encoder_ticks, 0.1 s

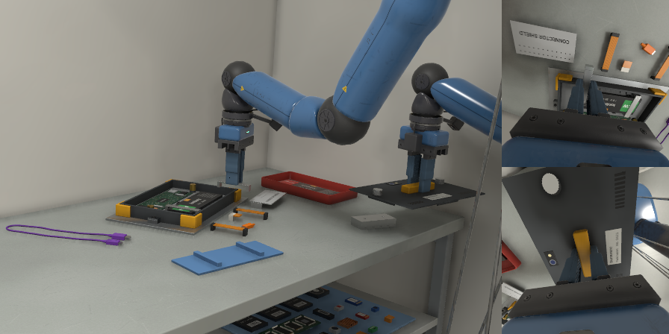R joints -46 18 94 0 -111 -79, 394 112 954, 0 0 -100, -81 -58 0, 21. L joints 35 24 80 0 -104 30, 485 503 930, -1 0 -100, -91 41 1, 13. Torso joints 767. Base. Camera -1106 593 1317, 97 -8 -22, -7 -100 6
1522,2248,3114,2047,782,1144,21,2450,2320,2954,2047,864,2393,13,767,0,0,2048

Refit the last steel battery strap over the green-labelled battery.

1522,2247,3118,2047,780,1144,0,2477,2391,2833,2045,919,2366,0,767,0,0,2048
